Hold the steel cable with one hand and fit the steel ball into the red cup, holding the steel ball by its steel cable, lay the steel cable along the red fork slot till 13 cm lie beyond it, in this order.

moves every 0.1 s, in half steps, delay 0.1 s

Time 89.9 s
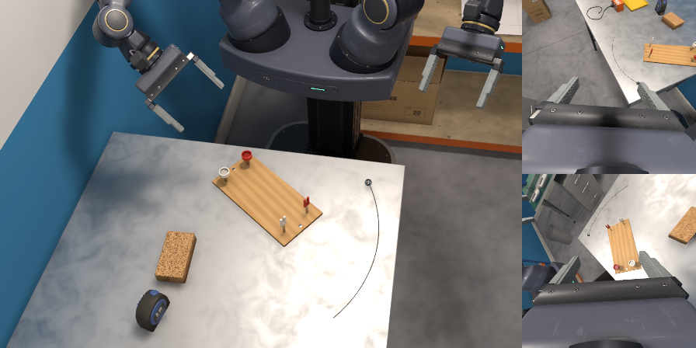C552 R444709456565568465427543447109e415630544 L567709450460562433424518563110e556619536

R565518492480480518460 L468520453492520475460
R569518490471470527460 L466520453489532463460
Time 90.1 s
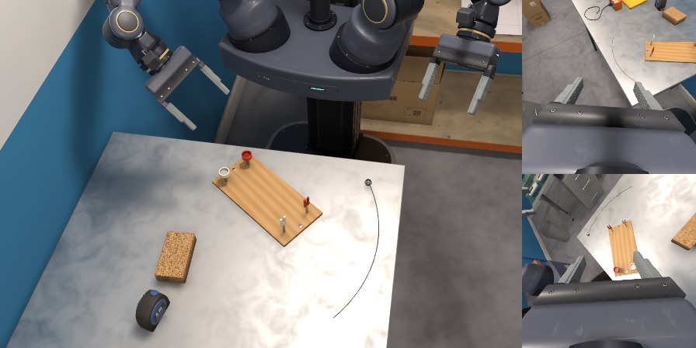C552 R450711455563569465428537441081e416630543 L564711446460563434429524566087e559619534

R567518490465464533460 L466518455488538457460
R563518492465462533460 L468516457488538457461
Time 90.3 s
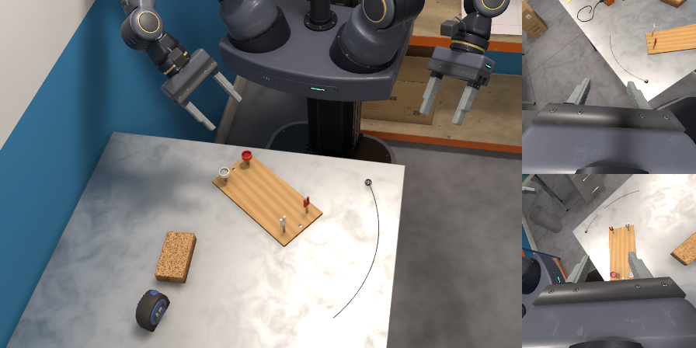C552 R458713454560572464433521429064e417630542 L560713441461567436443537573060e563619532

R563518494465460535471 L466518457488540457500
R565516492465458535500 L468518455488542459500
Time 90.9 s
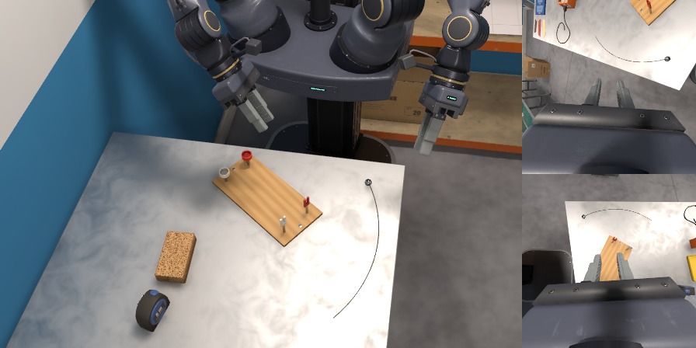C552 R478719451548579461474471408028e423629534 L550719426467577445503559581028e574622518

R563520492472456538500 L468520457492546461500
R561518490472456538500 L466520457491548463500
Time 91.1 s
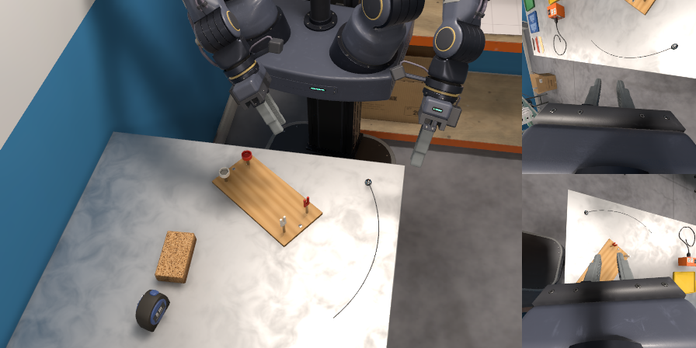C552 R485721450544581460494459409028e428629531 L546722421469580448525560576028e577624511

R561520492475456536500 L468522457493550463500
R559520493477456536500 L471522461493548465500
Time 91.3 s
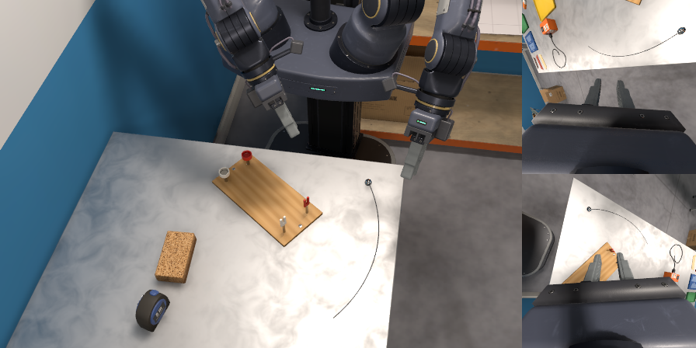C552 R492724448539582459515450414028e434628527 L542724416470582452546557568028e579626504

R559522491479454536500 L469522461493548467500
R561524492478454538500 L469524461495550467500
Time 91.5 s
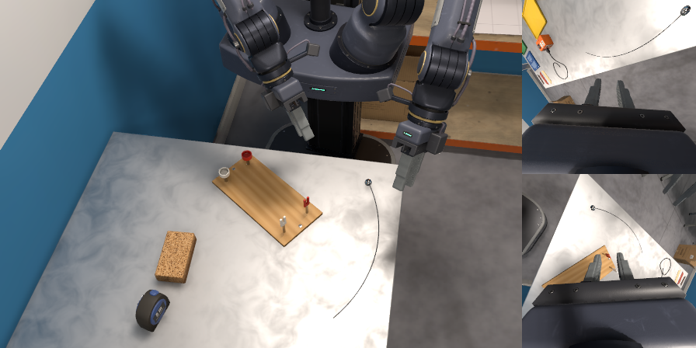C552 R498726447535584458536447423028e441628524 L539727411473585455565551557028e579628497

R559524491480454538500 L469528461495552467500
R559526493480454538500 L469528461495552469500
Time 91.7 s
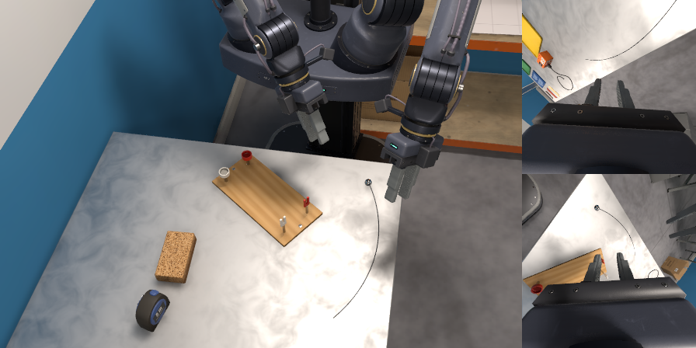C552 R505729446530585458556448435028e450629521 L536730407475587459580543543028e578631490

R555528491483454537500 L469530461497552470500
R553530491485454537500 L471530463497552472500e494542437
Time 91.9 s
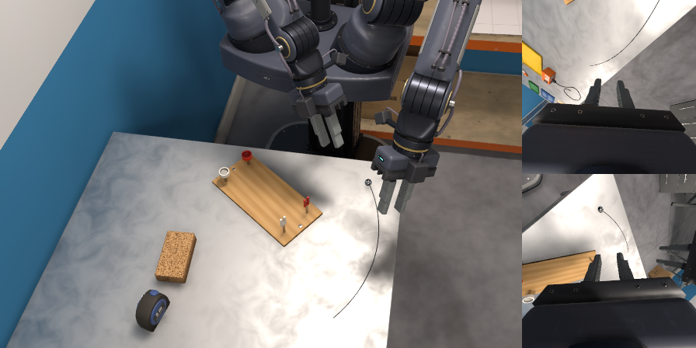C552 R511732445525586457573453450028e459630519 L533733402477590462591534525028e577634483

R553534491486452539500 L473534465496554474500
R551536491487454537500e561532473 L477538468498552474500
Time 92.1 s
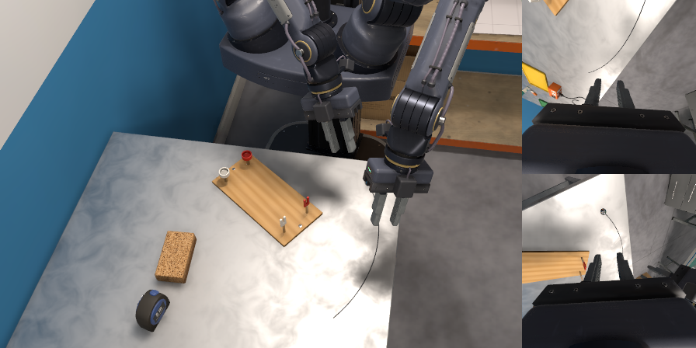C552 R517736443521587456587463467028e466632516 L530737398479592466597524505028e576639476

R545540490487454537500 L476540472500552476500
R541544488489452537500 L476544474500554476500
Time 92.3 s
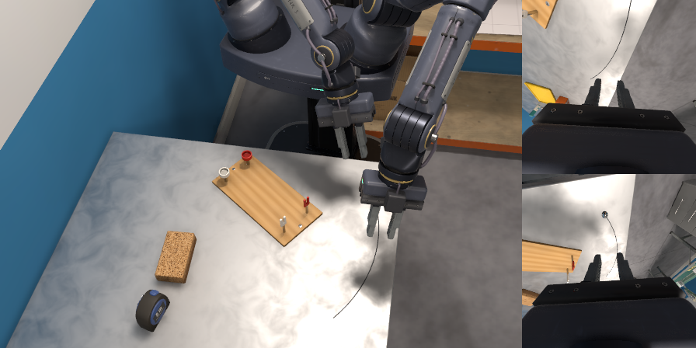C552 R522740442516588455595474484028e473635514 L527741394482594470598514486028e575644469

R541554488491456535500 L480552476500550478500
R537568487493464530500 L480564476500544482500
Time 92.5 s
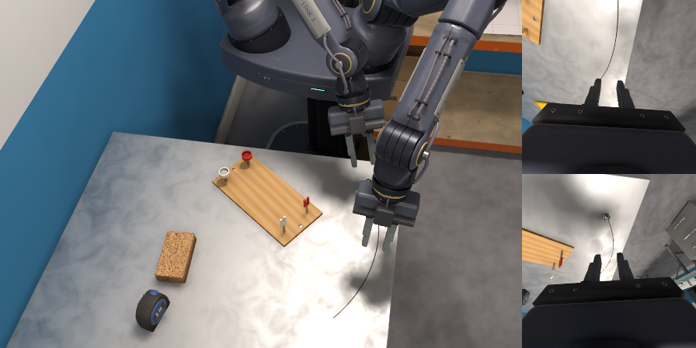C552 R527745440512588454599488503028e479639511 L525747391484595473594506466028e573649464

R525568488496476520500 L486564483501530490500
R513558489 L491556489500512496500
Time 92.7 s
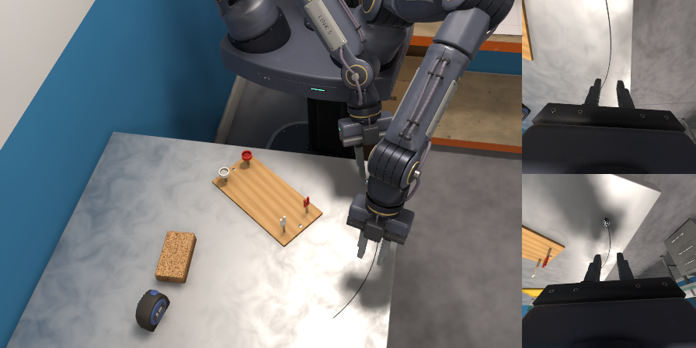C552 R531753439508588454599498515028e486645508 L523754388486596476588501452028e571655458

R507538495 L494536495
R502516500
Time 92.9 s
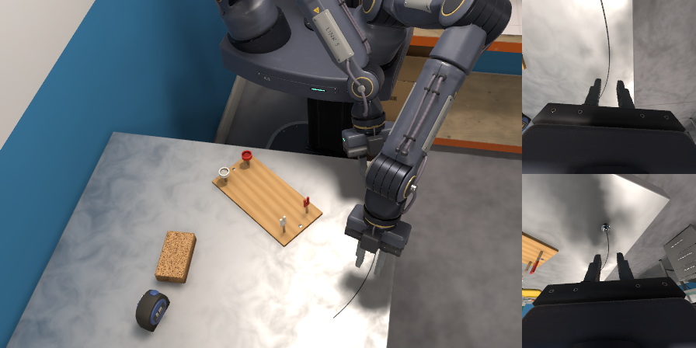C552 R532759437508588454599501517028e490650505 L523760387486596477587500450028e570660455

hold
hold
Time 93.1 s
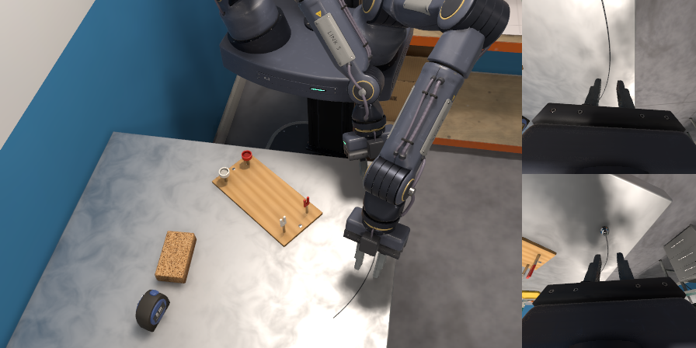C552 R532760437508588454599500517028e491651505 L522761387486596477587500450028e569661454

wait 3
R498496504 L500496504
hold
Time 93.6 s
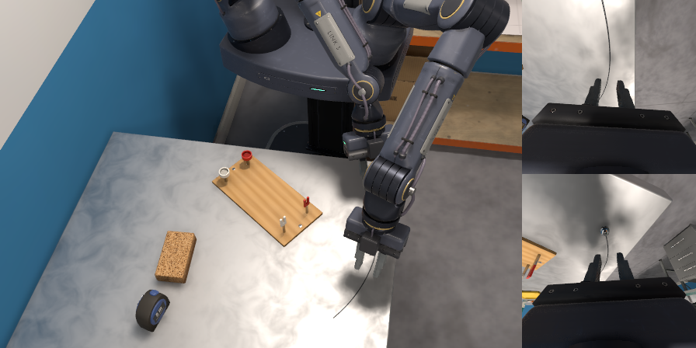C552 R532760437508588454599500517028e491651505 L522761387486596476587500450028e569661454

hold
L498498502
hold
R500502502500500500489 L498502502500500500489
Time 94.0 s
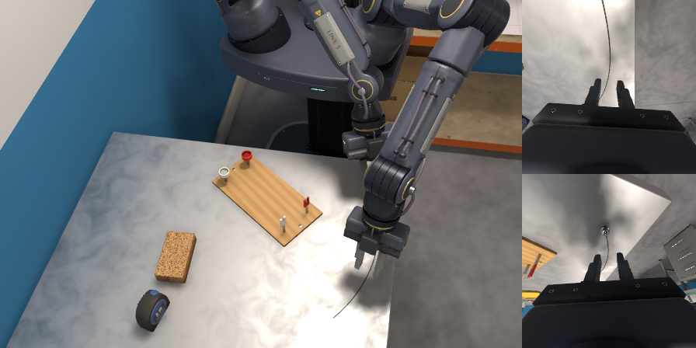C552 R532760438508588454599500517028e491651505 L522760387486596476587500450028e569660454

R498516500 L498518502
R498530498 L496532502
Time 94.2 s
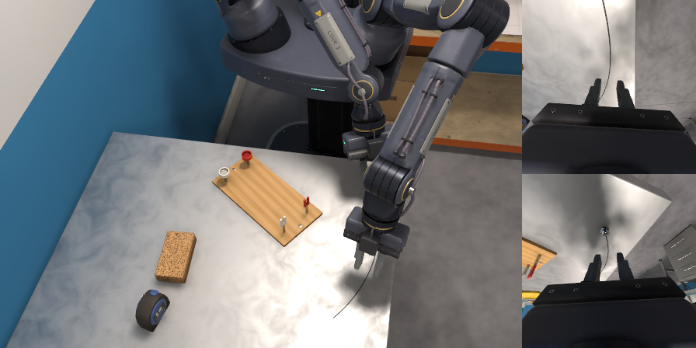C552 R532761438508588454599500517028e491651505 L522761387486596477587500450028e569661454

R498532498 L496534502
R500528498 L498528502
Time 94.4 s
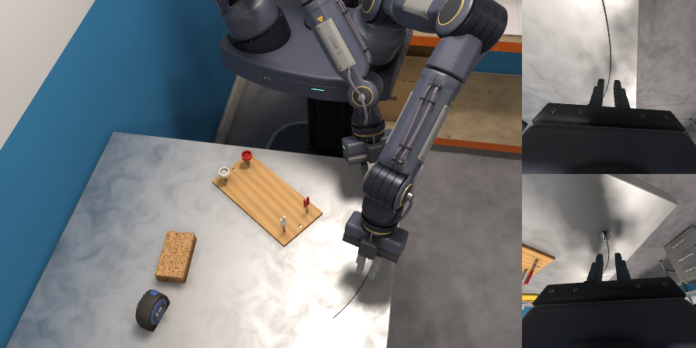C552 R532765437508588454599500517017e493653504 L522765387486596477587500450017e568663452

R500520500 L498520502
R500512500500502500500 L498512502
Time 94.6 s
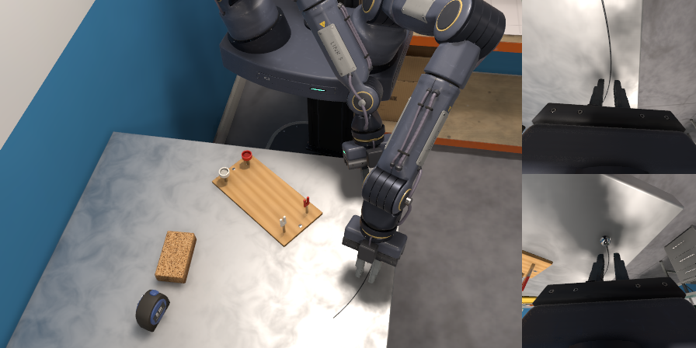C552 R532768437508588454599500517017e494656503 L522768387486596477587500450017e568664451

R500504502 L498506502
hold
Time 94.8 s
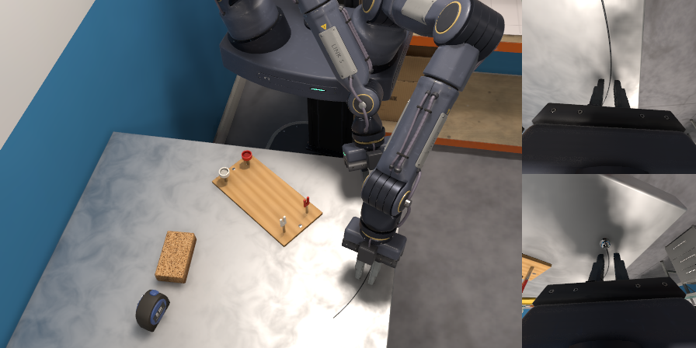C552 R532769436507588454599500516017e495657503 L522769387486596476587500450017e567665451

R498500502
hold
hold
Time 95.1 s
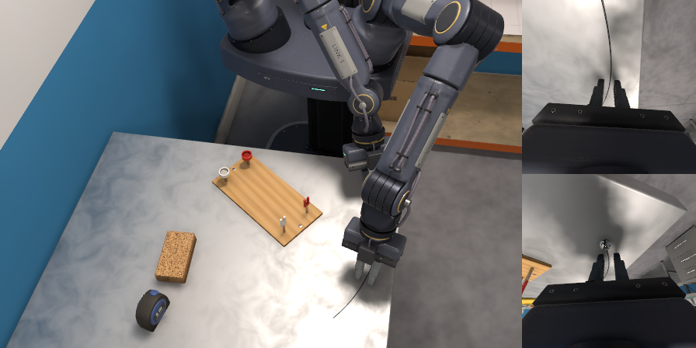C552 R532769436507588454599500516017e495657503 L522769387486596476587500450017e567665451

R500498502500500500483 L500502502500500500483
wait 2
R498498502
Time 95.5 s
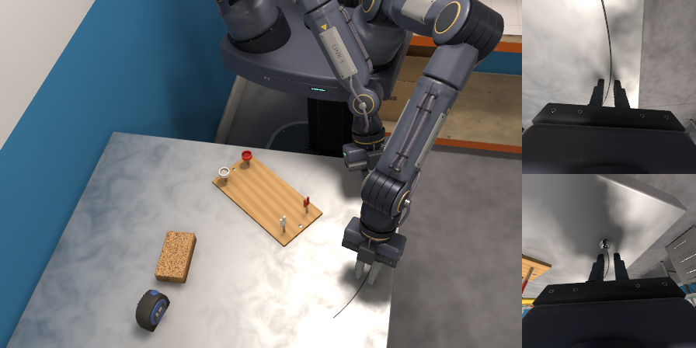C552 R532769436507588454599500516017e495657503 L522769387487596476587500450014e567665451

hold
hold
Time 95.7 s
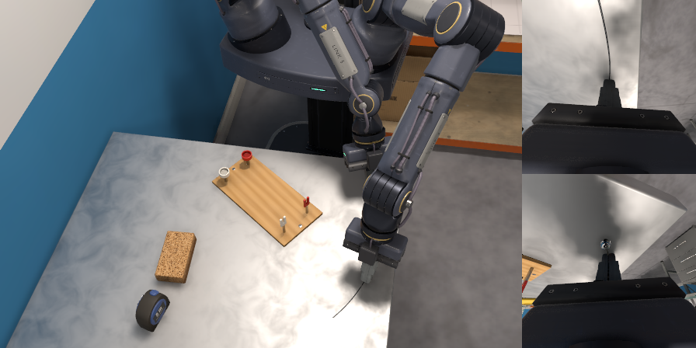C552 R532769436507588454599500516000e495657503 L522769387486596477587500450000e567665451

hold
R496482504500498500500 L493484505498500500500
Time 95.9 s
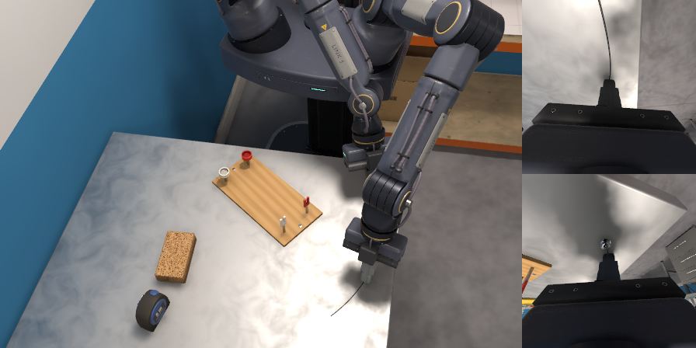C552 R532769436507588454599500516000e495657503 L522769387487596476587500450000e567665451

R489456505500496500500 L491456509498498500500
R471434513502490500500 L489430513498490500500e502458524
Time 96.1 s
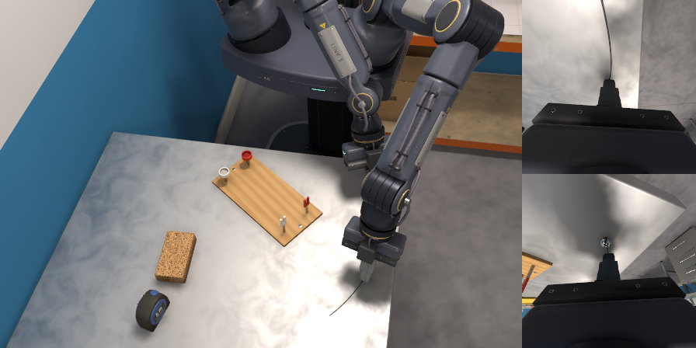C552 R532766436508589454599500517000e494656503 L521767387487596476587500451000e567665451

R448428523504482498500 L482422520498480500500e493448530
R425434529504474498500 L471428527496474500500
